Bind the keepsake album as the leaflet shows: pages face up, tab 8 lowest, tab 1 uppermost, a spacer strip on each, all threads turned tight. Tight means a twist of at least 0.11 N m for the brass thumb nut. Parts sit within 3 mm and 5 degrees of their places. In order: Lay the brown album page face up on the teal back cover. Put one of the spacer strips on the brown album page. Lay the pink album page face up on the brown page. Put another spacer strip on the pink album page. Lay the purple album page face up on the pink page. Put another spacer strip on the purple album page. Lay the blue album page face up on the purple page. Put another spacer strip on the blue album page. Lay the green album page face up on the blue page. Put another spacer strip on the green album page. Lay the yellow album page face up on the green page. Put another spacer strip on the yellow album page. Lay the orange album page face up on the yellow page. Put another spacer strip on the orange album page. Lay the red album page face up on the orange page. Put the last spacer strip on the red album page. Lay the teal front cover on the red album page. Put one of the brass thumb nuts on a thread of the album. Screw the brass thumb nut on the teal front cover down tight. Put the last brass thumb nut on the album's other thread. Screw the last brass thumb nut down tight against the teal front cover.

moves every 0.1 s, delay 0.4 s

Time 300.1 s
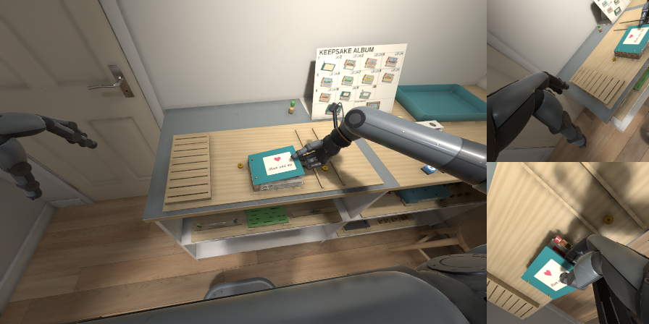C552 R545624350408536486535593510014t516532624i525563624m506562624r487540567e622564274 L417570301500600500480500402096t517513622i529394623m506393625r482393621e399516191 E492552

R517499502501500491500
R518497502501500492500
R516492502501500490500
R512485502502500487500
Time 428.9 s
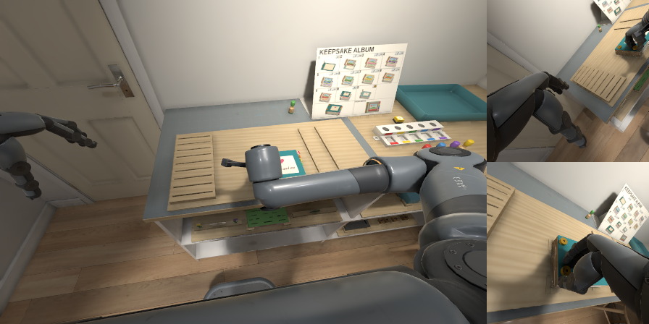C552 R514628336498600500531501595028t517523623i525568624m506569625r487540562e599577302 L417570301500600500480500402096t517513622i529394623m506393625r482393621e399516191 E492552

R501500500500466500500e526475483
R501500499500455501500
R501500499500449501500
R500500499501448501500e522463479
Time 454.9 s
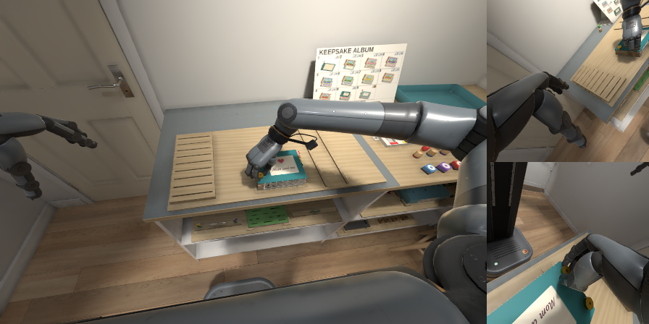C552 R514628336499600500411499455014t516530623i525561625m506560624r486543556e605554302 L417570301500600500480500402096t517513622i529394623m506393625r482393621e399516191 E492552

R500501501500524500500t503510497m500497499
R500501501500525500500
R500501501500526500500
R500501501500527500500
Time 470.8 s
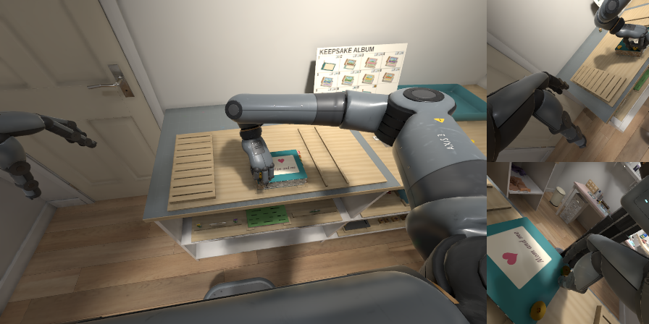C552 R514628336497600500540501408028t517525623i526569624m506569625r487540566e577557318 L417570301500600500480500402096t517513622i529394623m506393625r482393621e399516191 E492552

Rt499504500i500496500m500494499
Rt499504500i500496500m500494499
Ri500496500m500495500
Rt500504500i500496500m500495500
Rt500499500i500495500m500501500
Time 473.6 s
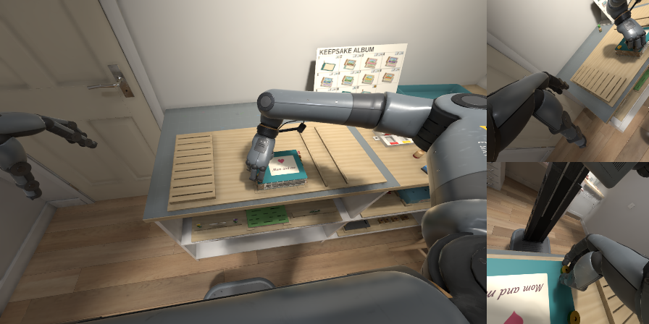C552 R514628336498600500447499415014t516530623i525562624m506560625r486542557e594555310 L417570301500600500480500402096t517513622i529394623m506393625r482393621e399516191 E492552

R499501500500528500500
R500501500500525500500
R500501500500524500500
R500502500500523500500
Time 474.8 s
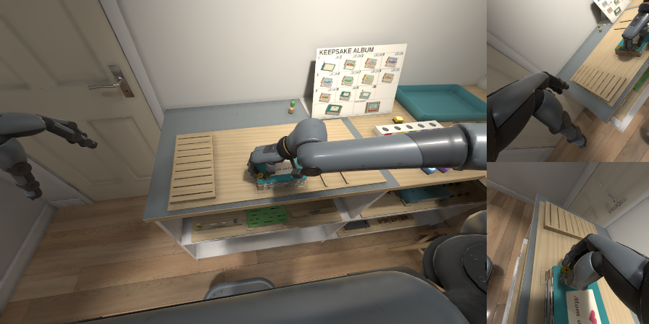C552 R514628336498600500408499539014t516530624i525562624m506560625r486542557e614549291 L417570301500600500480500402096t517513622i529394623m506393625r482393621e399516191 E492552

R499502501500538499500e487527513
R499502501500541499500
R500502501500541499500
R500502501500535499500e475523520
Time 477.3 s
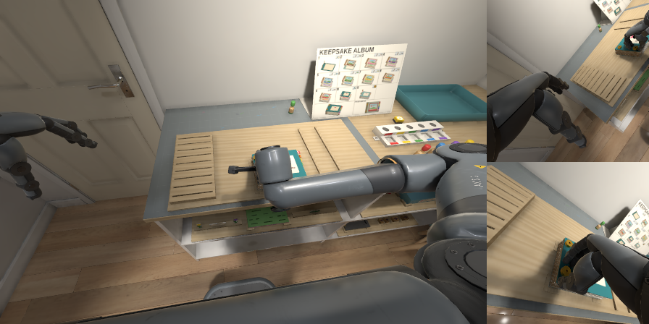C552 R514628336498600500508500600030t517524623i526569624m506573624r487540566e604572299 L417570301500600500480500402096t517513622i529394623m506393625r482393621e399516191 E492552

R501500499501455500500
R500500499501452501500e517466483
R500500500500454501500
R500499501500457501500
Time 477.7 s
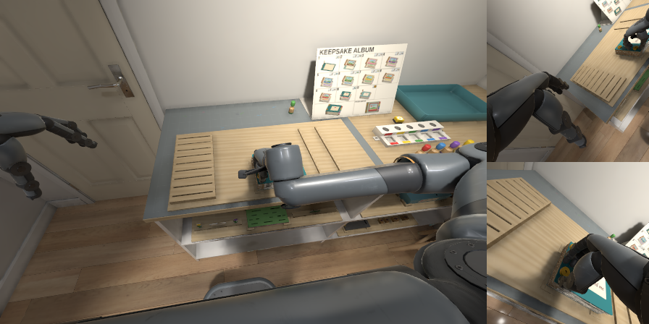C552 R514627336498600500480500598029t516524623i526569624m506571624r487540566e608568296 L417570301500600500480500402096t517513622i529394623m506393625r482393621e399516191 E492552

R500499501500461502500
R500498501500464501500
R501498500500467501500
R500499500500469501500
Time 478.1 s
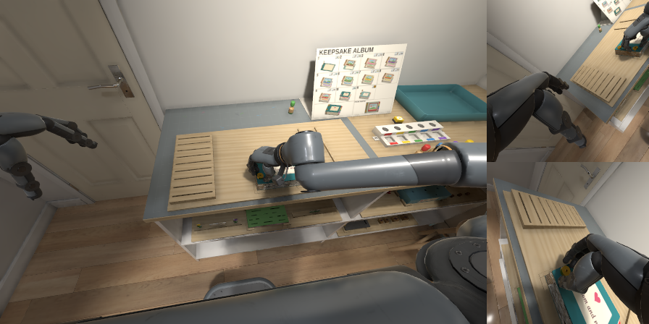C552 R514628335499600500422499563028t516524623i526569624m506569624r487540567e615555290 L417570301500600500480500402096t517513622i529394623m506393625r482393621e399516191 E492552

R499499499500469500500
R499499499500468500500
R499499499499464500500
R499499499499458500500
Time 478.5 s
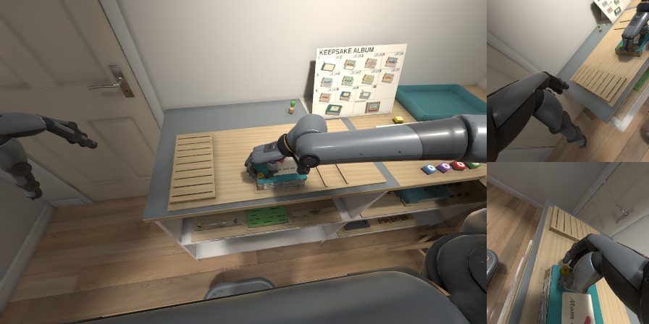C552 R514628336498600501401498516028t516524623i526569624m506569624r487540567e612546293 L417570301500600500480500402096t517513622i529394623m506393625r482393621e399516191 E492552

R500499499500453500500e474514526
R500499500500450500500
R499499500500448500500
R499499500500447499500e463507525
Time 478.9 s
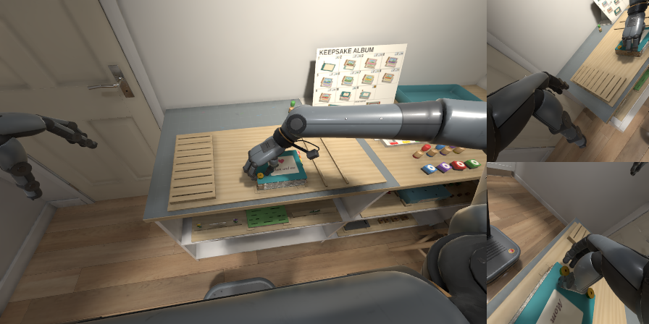C552 R514627336498600501406498466028t516524623i526569624m506569624r487540567e607548299 L417570301500600500480500402096t517513622i529394623m506393625r482393621e399516191 E492552

R500499500501448499500
R500499500501449499500
R500500500501455499500e471502513
R500500500500468499500
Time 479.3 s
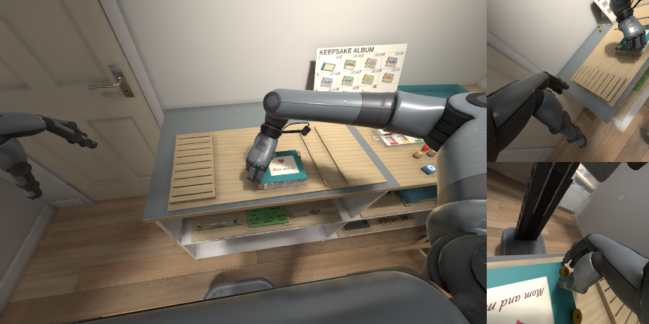C552 R514627335497600500454499411028t516524623i526569624m506569624r487540567e595554309 L417570301500600500480500402096t517513622i529394623m506393625r482393621e399516191 E492552

R501500500500480499500
R501503500501486499500
R500504500501490499500
hold
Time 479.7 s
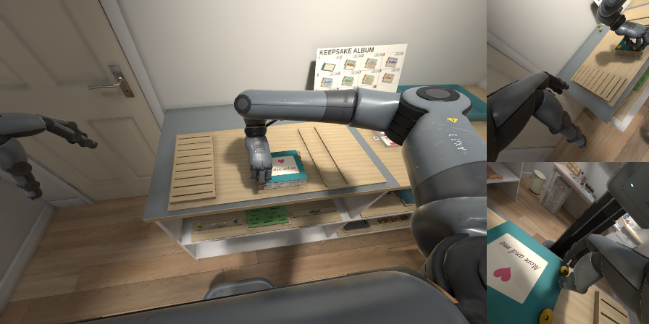C552 R514627336497600500521501402028t516524623i526569624m506569624r487540567e581556317 L417570301500600500480500402096t517513622i529394623m506393625r482393621e399516191 E492552

hold
Ri500499500
Rt500504500i500496500m500496500
hold
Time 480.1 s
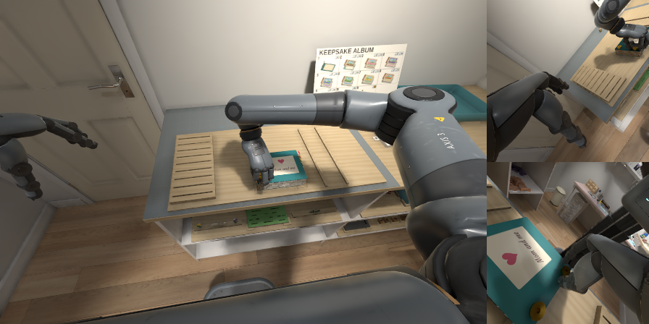C552 R514629336498600500540501408028t516524623i526569624m506569624r487540567e577556318 L417570301500600500480500402096t517513622i529394623m506393625r482393621e399516191 E492552

Ri500496500m500496500
Rt500503500i500496500m500496500
Rt500503500i500496500m500496500
Rt500503500i500496500m500496500
Rt500498500i500495500m500496500
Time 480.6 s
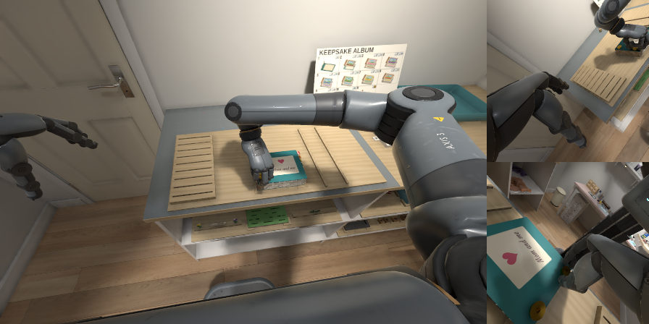C552 R514629336498600500539501408021t516528623i525566624m506566624r487540567e577556318 L417570301500600500480500402096t517513622i529394623m506393625r482393621e399516191 E492552

Ri500501500m500498500
Rt501504499i500498499m500500499
Rt501509498i500497498m500498498r500500498
Rt501510498i500495499r500500497
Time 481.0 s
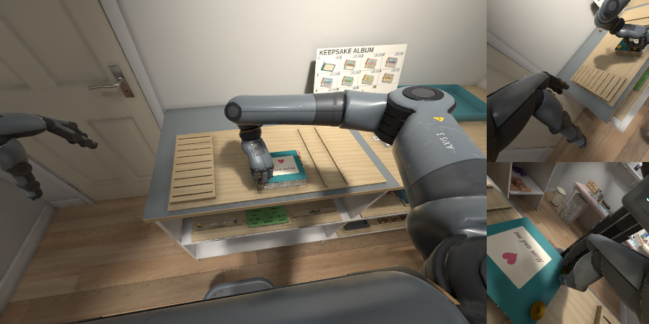C552 R514629336498600500539501408016t516529623i525562625m506562624r487540567e577556318 L417570301500600500480500402096t517513622i529394623m506393625r482393621e399516191 E492552

Rm500496499
Rr500500497
Ri500495498r500500497
Rt501508498
Rr500500497
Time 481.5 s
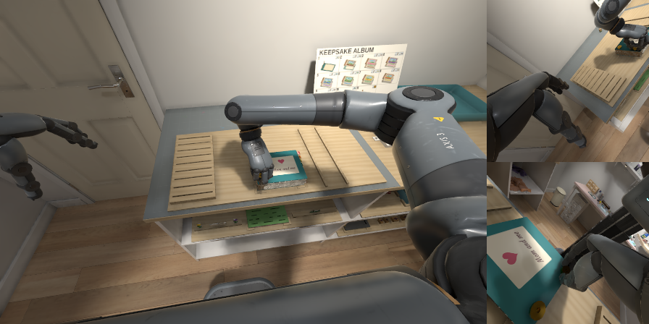C552 R514629336498600500539501408014t517530623i525562625m506561624r487540564e577556318 L417570301500600500480500402096t517513622i529394623m506393625r482393621e399516191 E492552

hold
Rt501509498r500501497
hold
hold
R500500500500509500500r500501498
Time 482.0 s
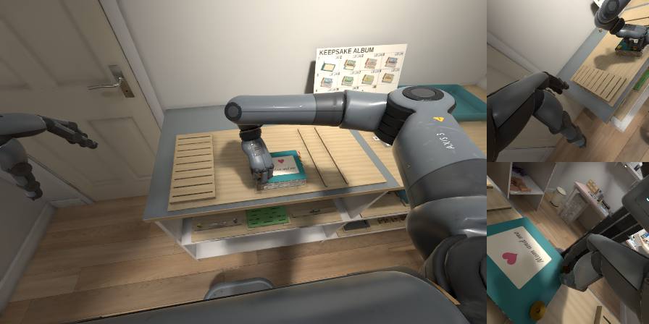C552 R514629336498600500539501408014t517530623i525561624m506561624r487540560e577556318 L417570301500600500480500402096t517513622i529394623m506393625r482393621e399516191 E492552

R500500500499520500500e509498497
R500501499499533501500
R500500499500543500500
R500500499499549500500e532496485
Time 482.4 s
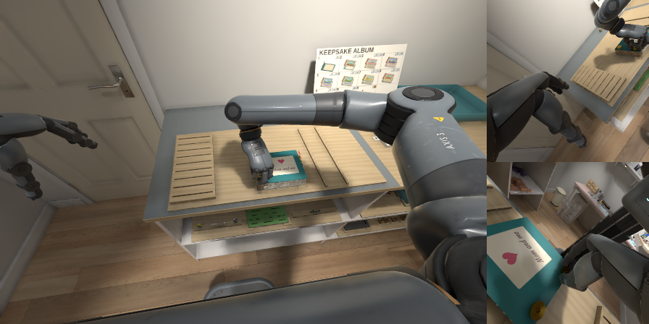C552 R514629336498600500538501408014t517530623i525561624m506561624r487541558e577556318 L417570301500600500480500402096t517513622i529394623m506393625r482393621e399516191 E492552

R500501499499551500500
R499500499499551500500
R499500499499551501500e536490475
R499501499499547501500
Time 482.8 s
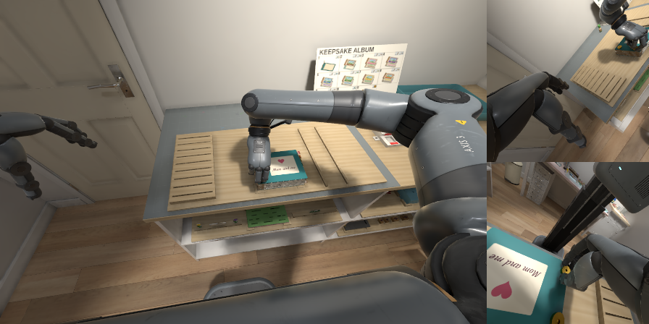C552 R514628335498600501485500401014t517530623i525561624m506561624r487542556e584556315 L417570301500600500480500402096t517513622i529394623m506393625r482393621e399516191 E492552

R499501500499542500500
R499501500499536500500
R499501500500531500500e513487485
R500501500500527500500
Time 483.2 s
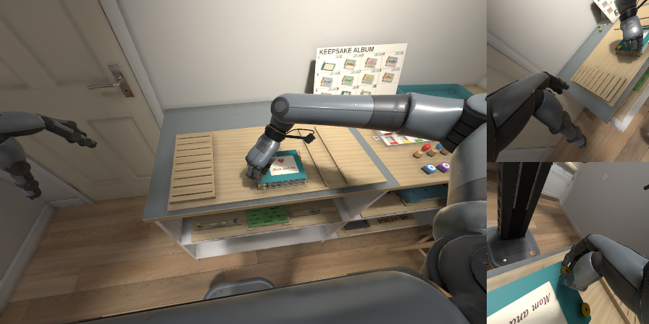C552 R514628335498600500416499446014t516530623i525561624m506561624r487542556e602551304 L417570301500600500480500402096t517513622i529394623m506393625r482393621e399516191 E492552

R500501500500524500500
R500502501500523500500
R500502501500523500500
R500502501500523500500
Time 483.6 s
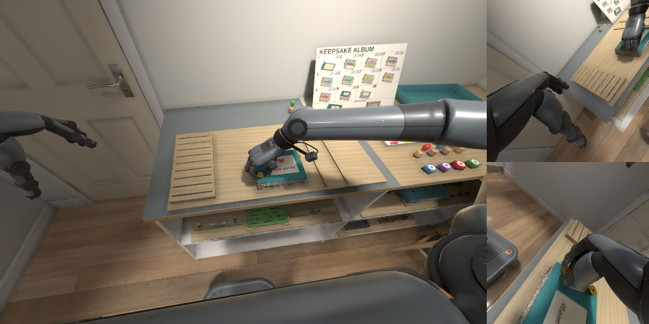C552 R514627336498600500401499486014t516530623i525561624m506561624r487542556e608546299 L417569302500600500480500402096t517513622i529394623m506393625r482393621e399516191 E492552

R500502501500523500500
R500502501500525500500
R500502501500528500500
R500502501501531499500
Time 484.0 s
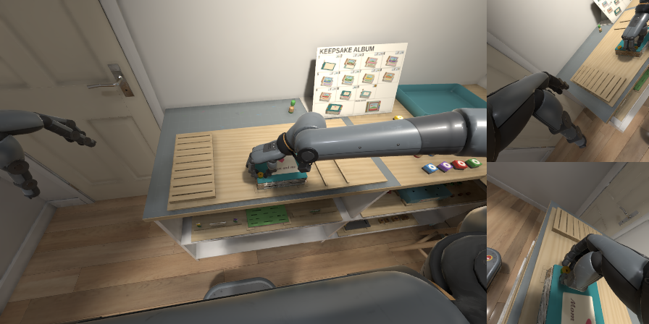C552 R514627335498600500402498521014t516530623i525561624m506561624r487542556e611544294 L417569302500600500480500402096t517513622i529394623m506393625r482393621e399516192 E492552

R500502502501532499500
R500502502500534499500
R500502502500536499500
R500502502500540499500
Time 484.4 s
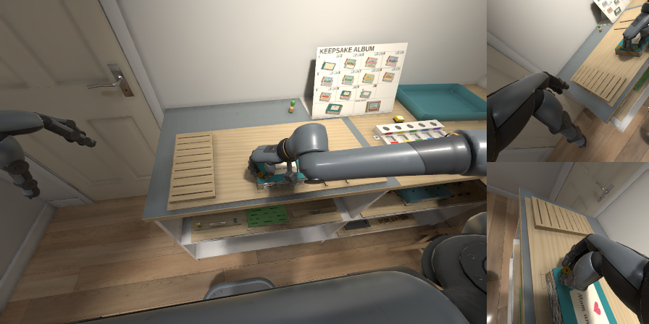C552 R514627335497600499418498557014t516530623i525561624m506561624r487542556e614549290 L417569301500600500480500402096t517513622i529394623m506393625r482393621e399516191 E492552

R500502502500543499500
R501502501500539499500
R501501501500531499500
R501501501500519498500
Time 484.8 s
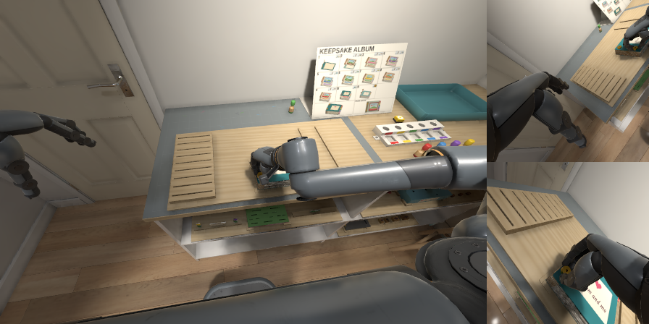C552 R513627336497600500464499593014t516530623i525561624m506561624r487542556e612561293 L417569302500600500480500402096t517513622i529394623m506393625r482393621e399516191 E492552

R500502501500508498500
hold
R501501501
hold
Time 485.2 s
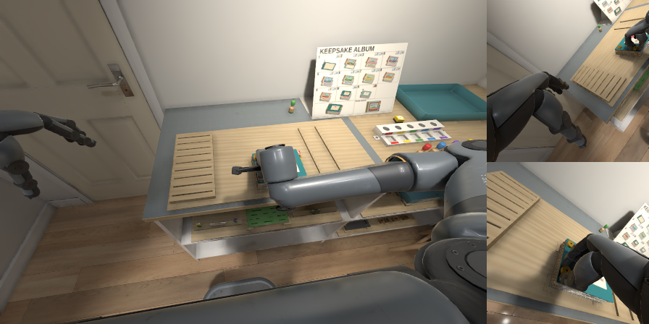C552 R514627336496600500507500600014t516530623i525561624m506561624r487542556e606569298 L417569301500600500480500402096t517513622i529394623m506393625r482393621e399516191 E492552

Rt502508498i500497500r500501500
Rt501503500i500499500m500499500
Rt500499500i500501500m500501500r500499500
Rt500499500m500501500r500499500
Rt500498500i500502500m500502500
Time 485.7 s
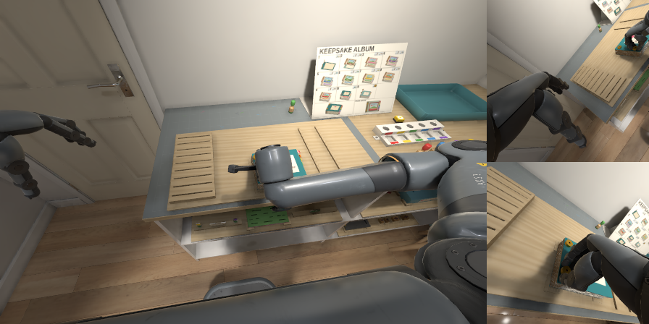C552 R513627336497600500510500599014t516530623i525561624m506561624r487542556e603571300 L417569301500600500480500402096t517513622i529394623m506393625r482393621e399516191 E492552

Rt500498500i500502500m500503500
Rt500495500i500505500m500506500r500500501
Ri500505500m500507500r500499505
Rt501495500r500499507
Rt501496500i500503500m500504501r500499507
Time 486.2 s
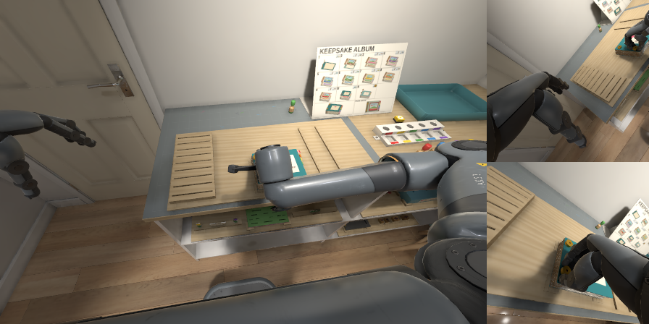C552 R514627336497600500510500599017t516528623i525562624m506562624r487542556e603571300 L417569301500600500480500402096t517513622i529394623m506393625r482393621e399516191 E492552

Rr500499505
R500499500500498500500t501498500r500500503
R500497500500495500500t500501500r500500502
R500497501500490500500t500502500e508489495
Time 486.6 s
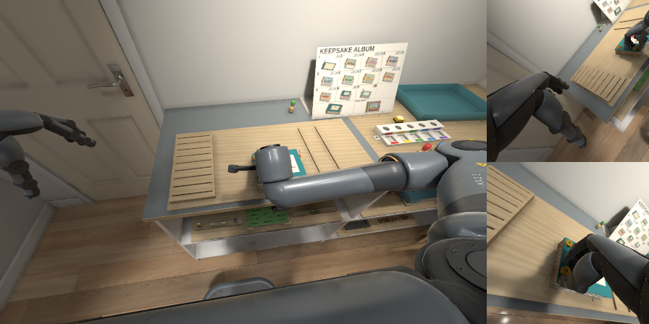C552 R514627336498600500510500599026t516525623i525567624m506568624r487541561e603571300 L417569301500600500480500402096t517513622i529394623m506393625r482393621e399516191 E492552

R500498500500482501500m500499500r500500501
R500500500500470501500
R500501499500459500500
R501500499501453501500m500499500e520467480
